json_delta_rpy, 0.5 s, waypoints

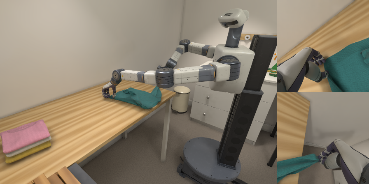R 511 -156 804, 0 0 -100, 71 -70 0, 0, tips 13 39 125, 22 50 126, 3 49 126, -12 47 121, -27 49 109. L 794 252 796, 0 0 -100, -98 18 0, 28, tips 15 -25 124, 21 -68 125, 4 -69 125, -12 -69 121, -28 -70 110. Base. Camera 232 1142 1315, 33 -85 -42, -93 -36 1

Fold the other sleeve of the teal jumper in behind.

{"right": {"position": {"x": 0.0, "y": -0.1, "z": 0.0}, "grip": 0.01, "thumb": {"thumb_x": 6.1, "thumb_y": 36.3, "thumb_z": -19.2}, "index": {"index_x": -4.1, "index_y": -21.4, "index_z": -10.1}, "middle": {"middle_x": 1.5, "middle_y": -10.2, "middle_z": -5.8}, "ring": {"ring_x": 0.0, "ring_y": -0.1, "ring_z": 0.0}, "little": {"little_x": 0.1, "little_y": 0.0, "little_z": 0.0}}, "left": {"position": {"x": 0.4, "y": -1.1, "z": -4.3}, "grip": 0.23, "thumb": {"thumb_x": 0.3, "thumb_y": -4.6, "thumb_z": 0.0}, "index": {"index_x": 0.0, "index_y": 4.3, "index_z": -0.1}, "middle": {"middle_x": 0.0, "middle_y": 4.0, "middle_z": 0.0}, "ring": {"ring_x": 0.0, "ring_y": 5.0, "ring_z": 0.0}, "little": {"little_x": 0.0, "little_y": 5.0, "little_z": 0.0}}}
